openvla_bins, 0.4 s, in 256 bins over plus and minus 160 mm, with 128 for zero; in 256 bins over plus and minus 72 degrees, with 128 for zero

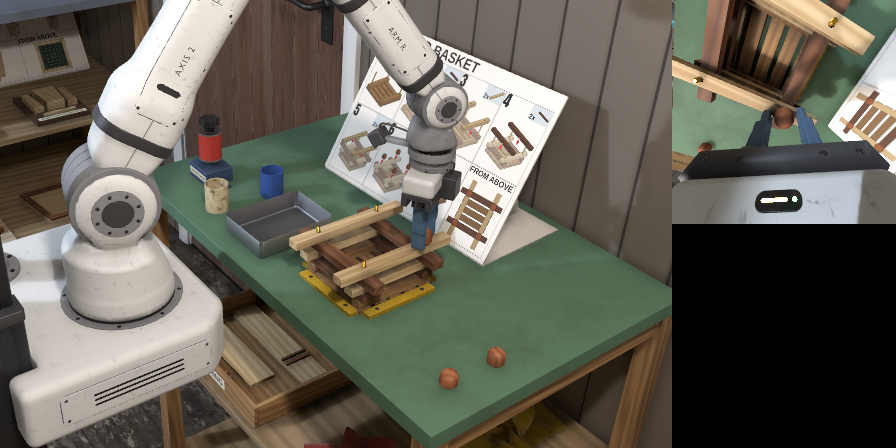R 134 16 1381, -3 85 52, 40 -46 79, 34. Base. Camera 828, 3 -85 -53

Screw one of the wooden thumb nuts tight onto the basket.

128 127 129 129 88 104 1 128 128 128
